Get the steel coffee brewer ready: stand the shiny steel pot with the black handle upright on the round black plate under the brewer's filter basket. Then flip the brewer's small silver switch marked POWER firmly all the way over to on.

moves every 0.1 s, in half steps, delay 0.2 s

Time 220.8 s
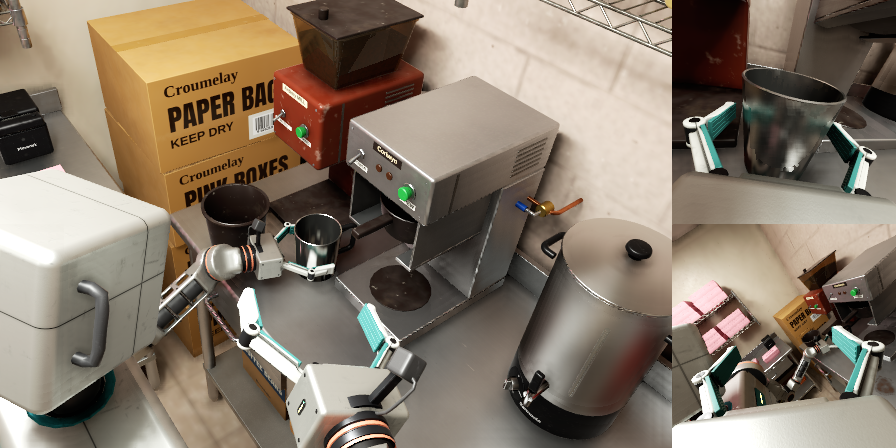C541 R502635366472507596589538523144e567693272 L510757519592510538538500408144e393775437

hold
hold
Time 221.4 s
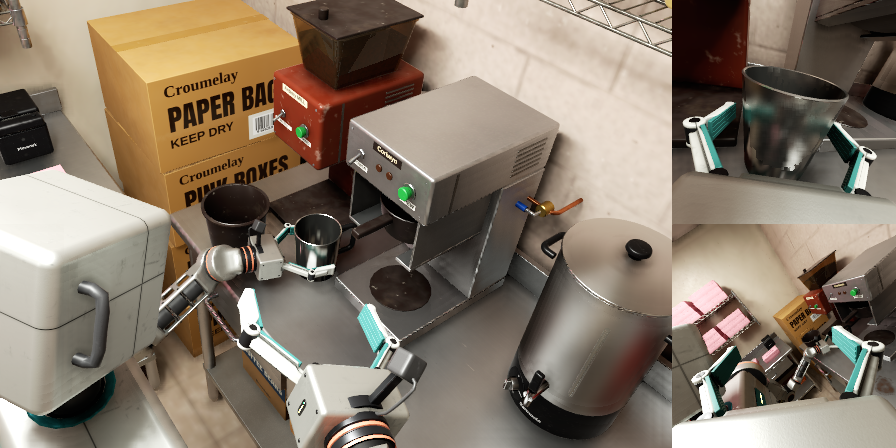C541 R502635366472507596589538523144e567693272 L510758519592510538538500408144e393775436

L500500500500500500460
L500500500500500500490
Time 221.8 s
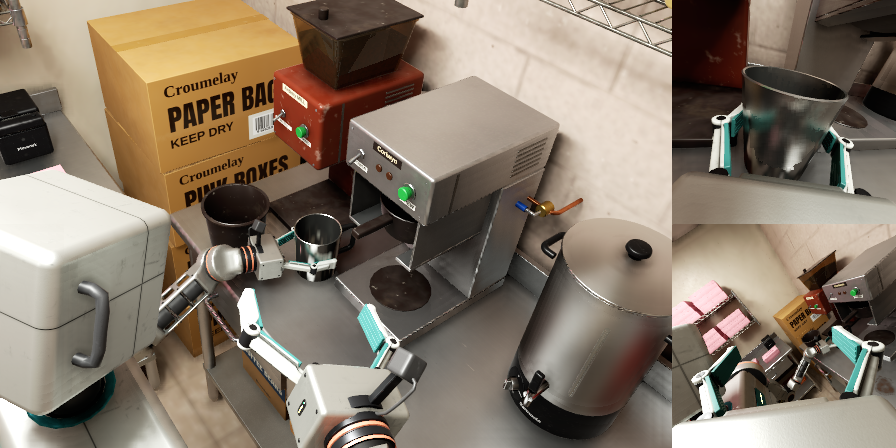C541 R502635366472507596589538523144e567693272 L510758519592510538538500408108e393775436

hold
hold
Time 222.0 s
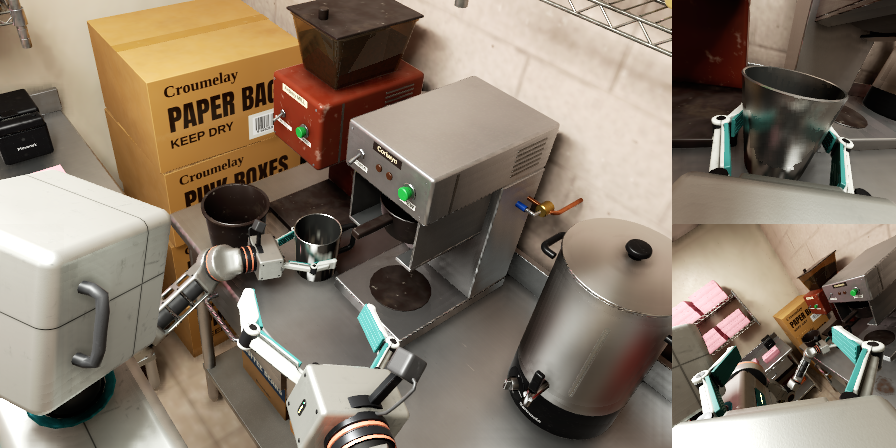C541 R502635366472507596589538523144e567693272 L510758519592510538538500408108e393775436

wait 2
L502486500
L504470500
L508448500
L510432500
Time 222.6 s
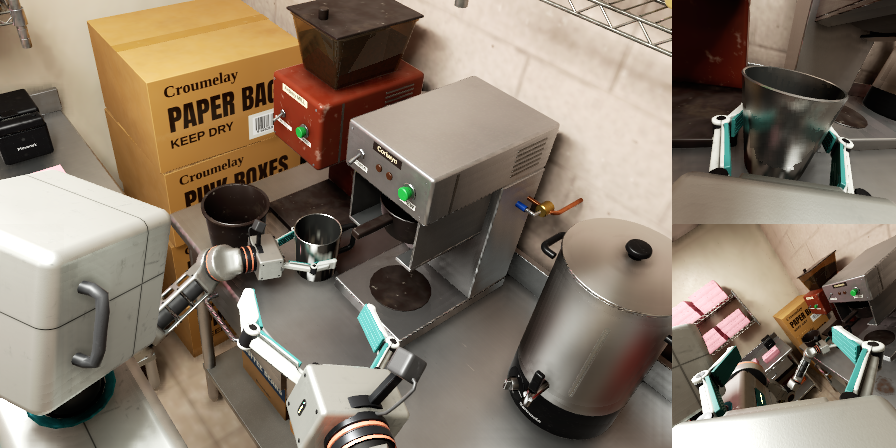C541 R502635366472507596589538523144e567693272 L510758519592510538538500408108e393775436

L508432500
L506446500
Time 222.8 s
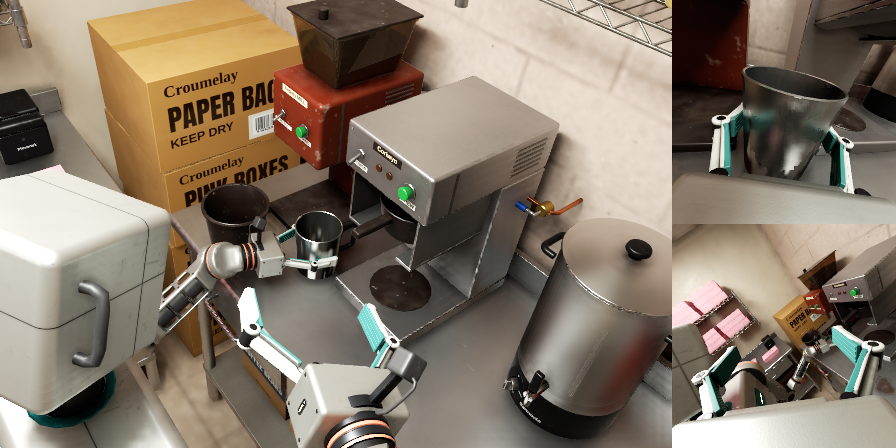C541 R503635366472507596589538523144e567693272 L511755519592511538538500408108e394775437

L504464500
L502482500
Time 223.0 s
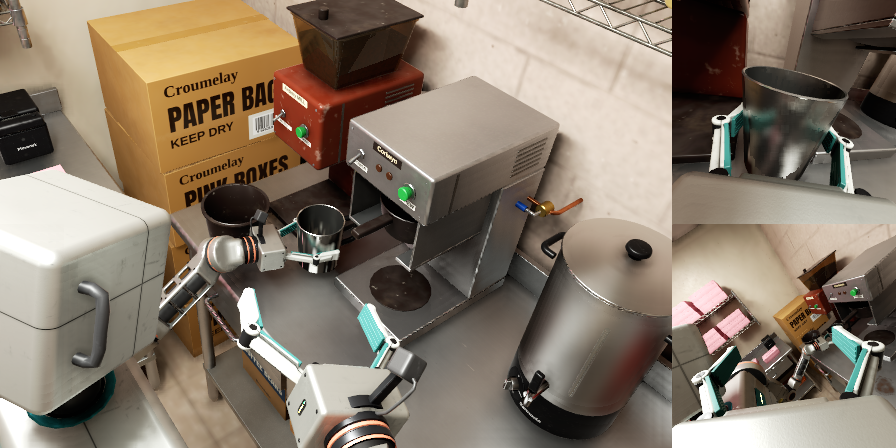C541 R503635366472507596589538523144e567693272 L512749519592511538538500408108e396774439

hold
hold
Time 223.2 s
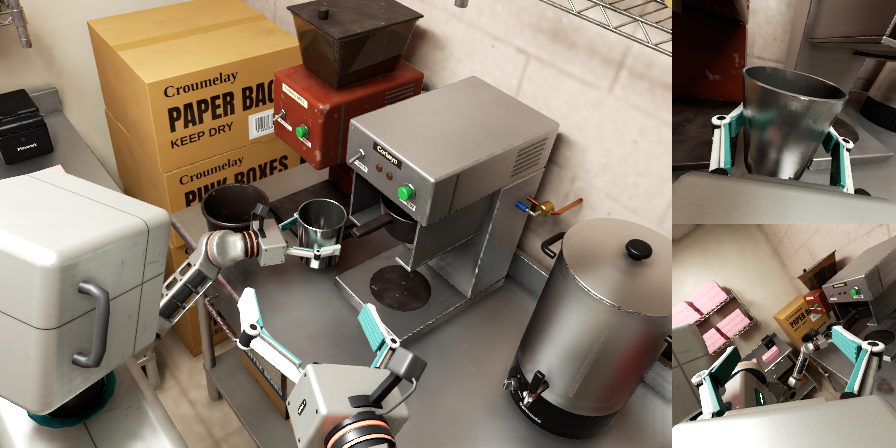C541 R502635366472507596589538523144e567693272 L512746519592511538538500408108e397773440

hold
L514498490500502500500
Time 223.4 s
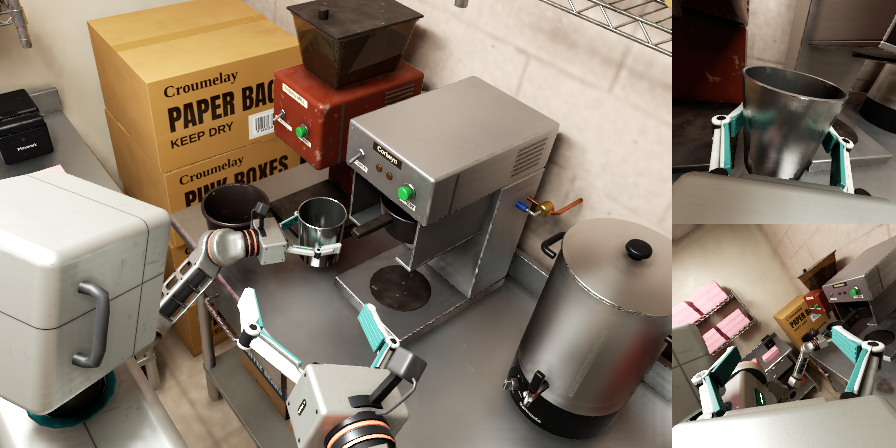C541 R503635366472507596589538523144e567693272 L512745519592510538538500408108e398773440

L535498481500504500500
L563498464500510500500
L587500450500512500500
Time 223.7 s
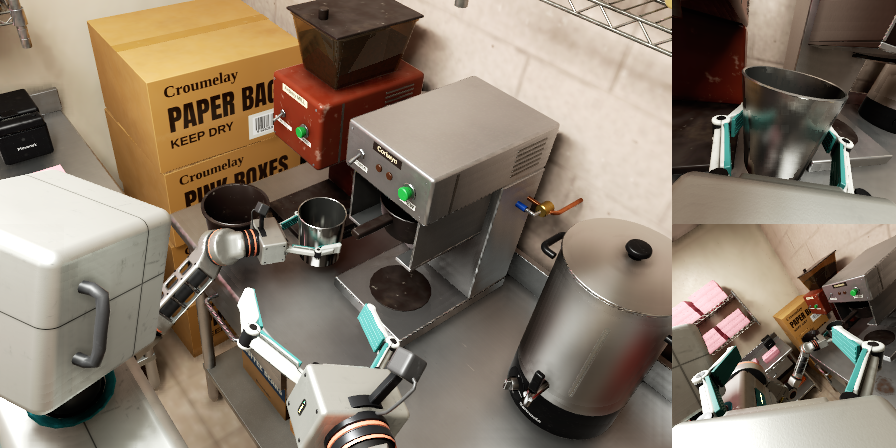C541 R502635366472507596589538523144e567693272 L512745519592510538538500408108e398773440

L606500437500516500500
L616498429500518498500
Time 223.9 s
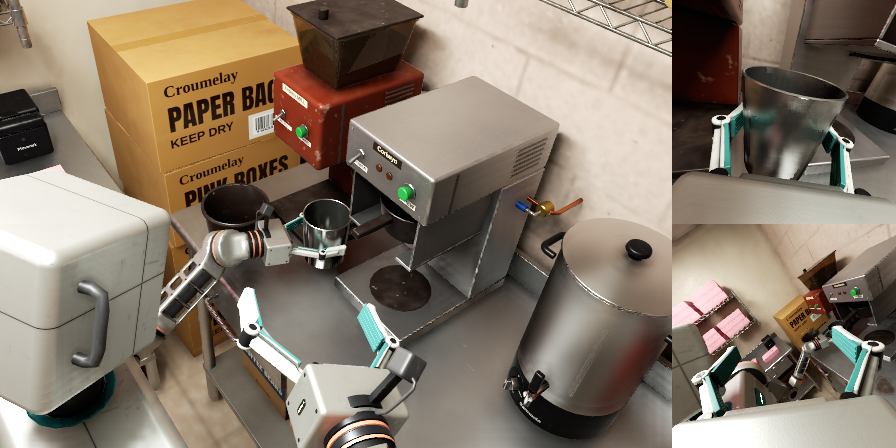C541 R502635366472507596589538523144e567693272 L516745517593510536536500407108e400773440

L618498427500518500500e576484496
L618500425500518500500e578482494
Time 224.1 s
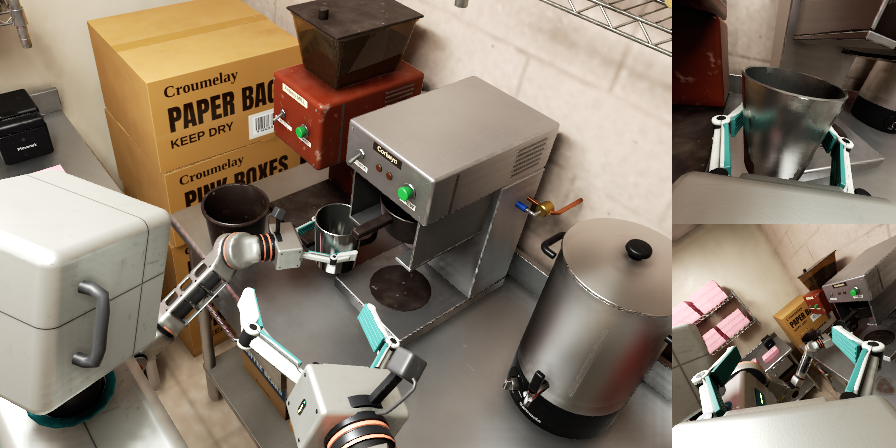C541 R502635366472507596589538523144e567693272 L525745513594510532533500405108e405772441

L616500427500518500500e578478492
L612500431500516500500e574476494
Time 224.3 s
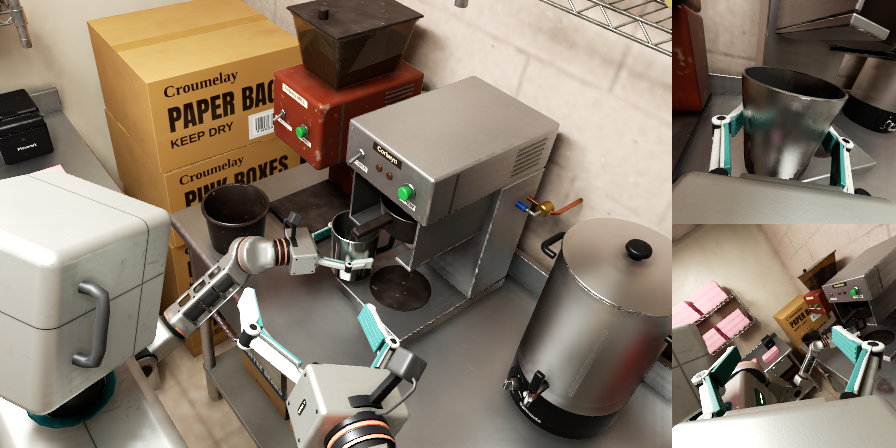C541 R503635366472507596589538523144e567693272 L534745507596510528528500404108e411771441

L598506449500512500500
L581512468
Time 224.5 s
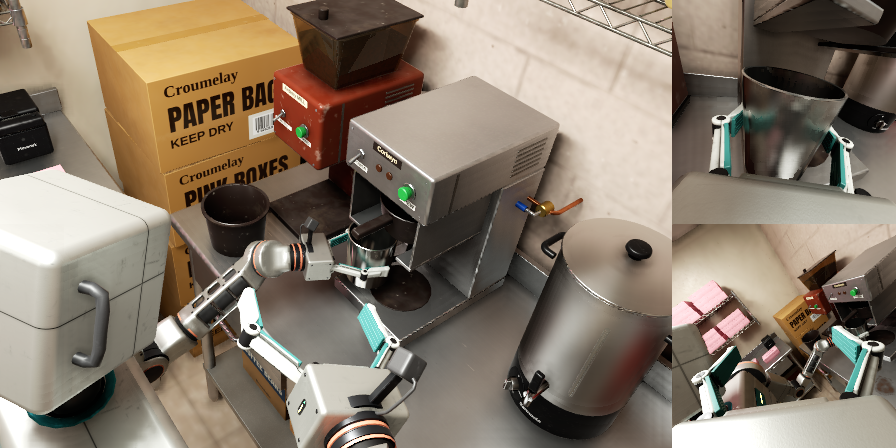C541 R503635366472507596589538523144e567693272 L544745501597510523523500403108e417770440

L560518488
L542518497
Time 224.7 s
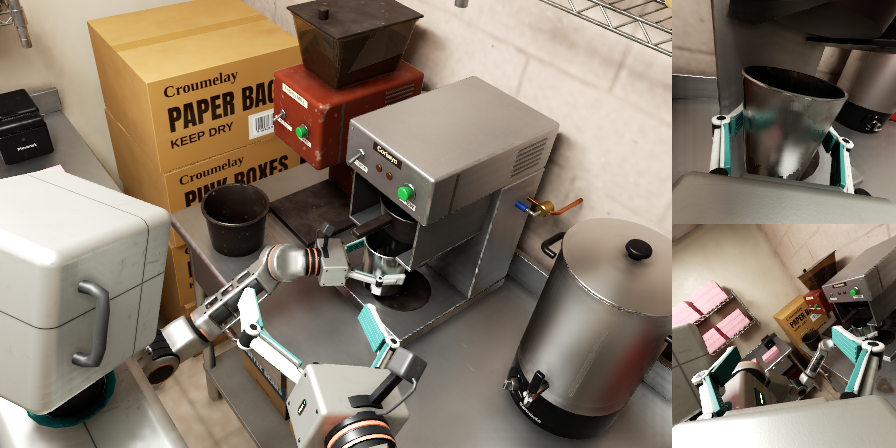C541 R503635366472507596589538523144e567693272 L553745497598510519519500402108e423768440

L524512503
hold
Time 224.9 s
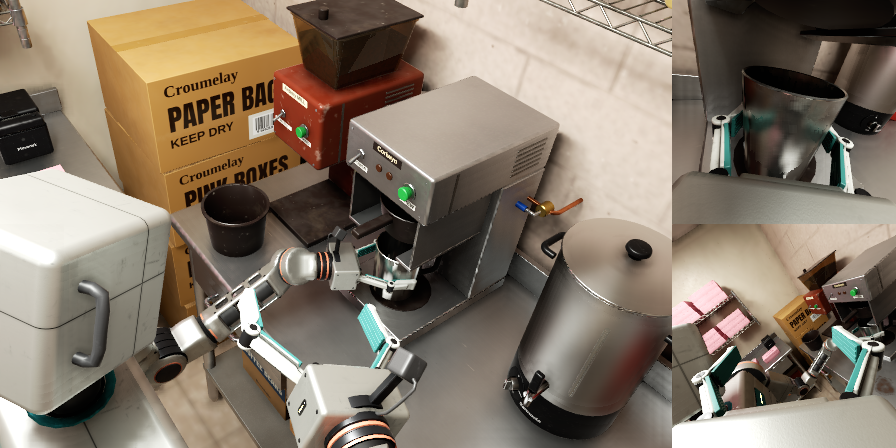C541 R503635366472507596589538523144e567693272 L558747495598510518518500402108e427766440

hold
hold
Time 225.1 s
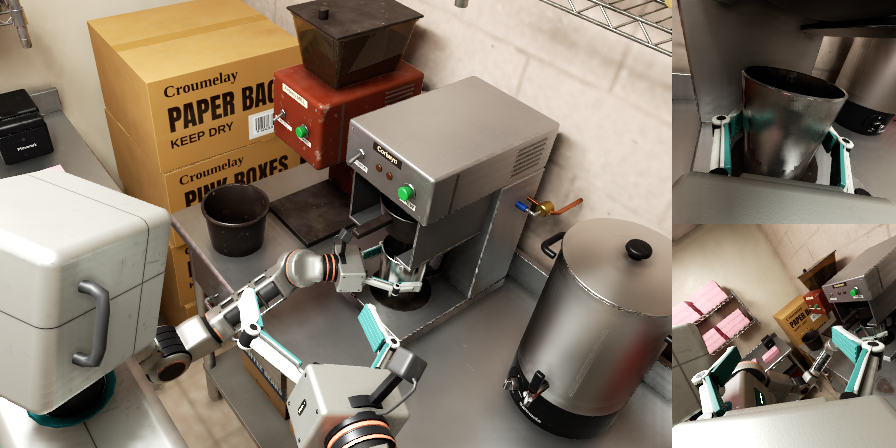C541 R503635366472507596589538523144e567693272 L561748495598510518518500402108e429765440

hold
L500502500500500500535
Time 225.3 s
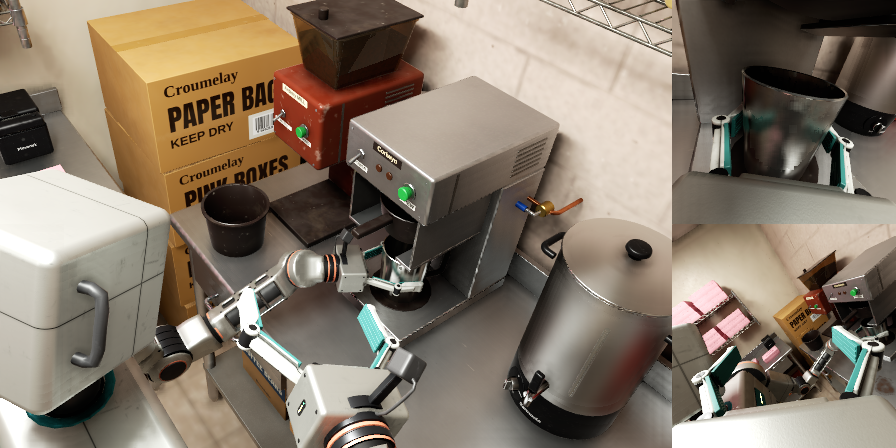C541 R502635366472507596589538523144e567693272 L561748495598510518518500402108e429765440

hold
hold
hold
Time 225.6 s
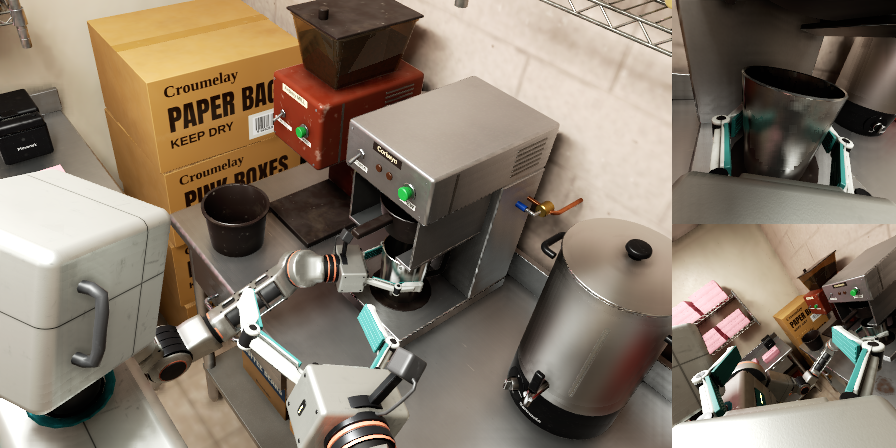C541 R502635366472507596589538523144e567693272 L561748495598510518518500402108e429765440

hold
hold
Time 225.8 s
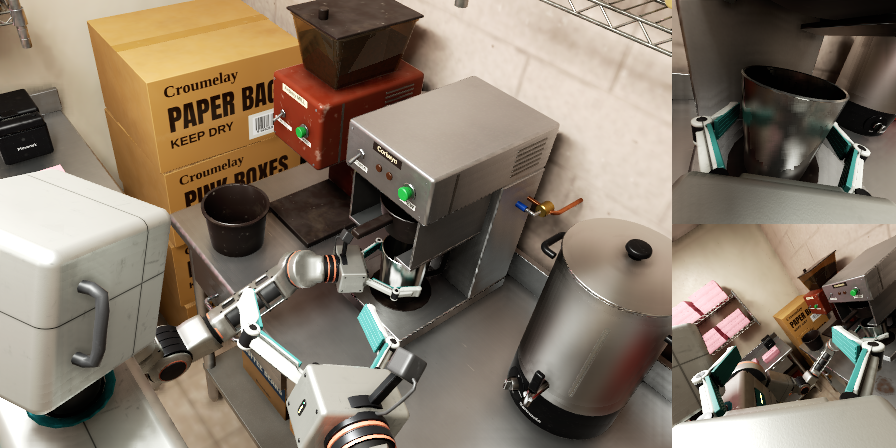C541 R502635366472507596589538523144e567693272 L561748495598510518518500402143e429765440

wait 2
L484498498
L464498493
L434496490
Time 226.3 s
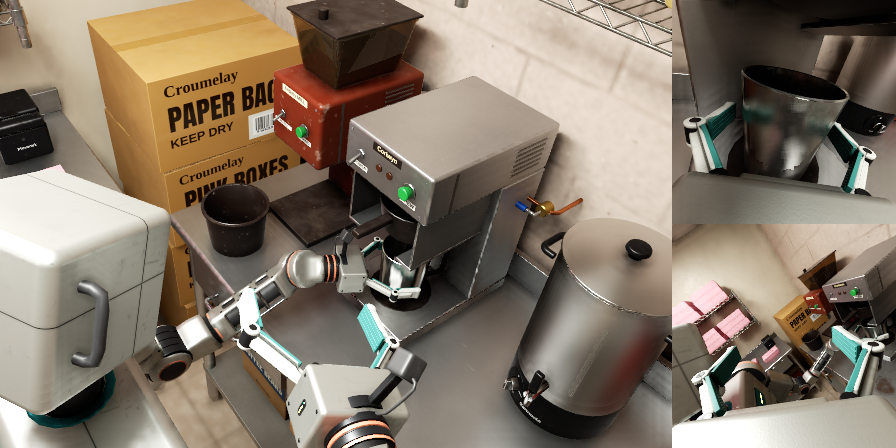C541 R502635366472507596589538523144e567693272 L561748495598510518518500402143e429765440

L410494487
L398486487500504504500
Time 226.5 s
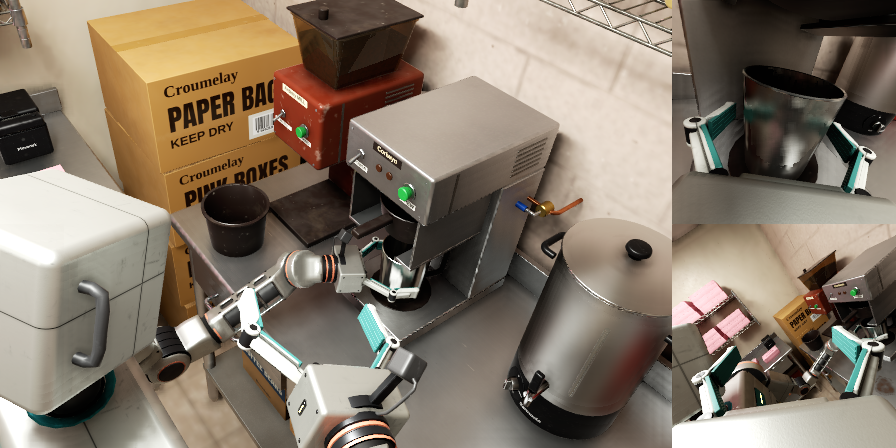C541 R503635366472507596589538523144e567693272 L560748495598510518518500402143e427766440

L398474489498508512500
L408452495497512522500
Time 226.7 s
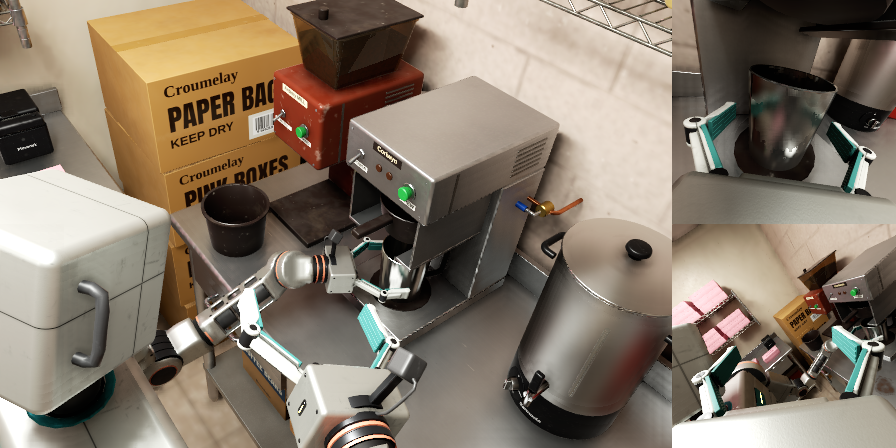C541 R502635366472507596589538524144e567693272 L553748494598510518518500402143e422768439

L416430502495516532500
L420412504495518538500e468444629
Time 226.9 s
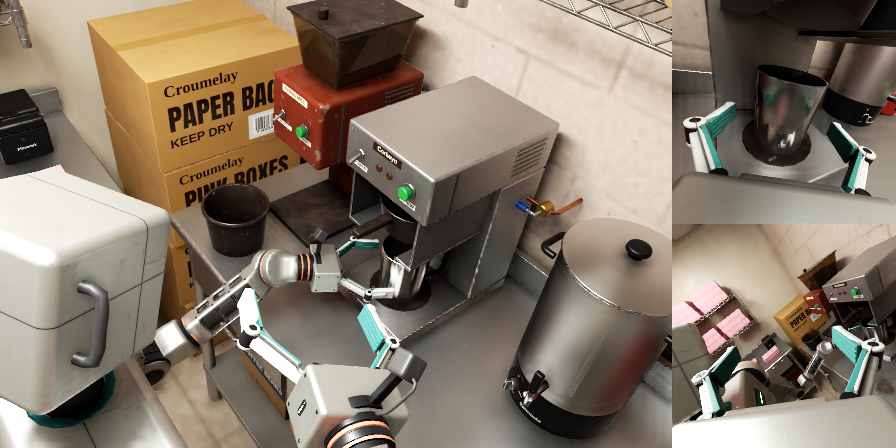C541 R502635366472507596589538524144e567693272 L545746493598512517517500401143e415770440

L420398500495516540500e472422647
L420390494497514538500e465398657
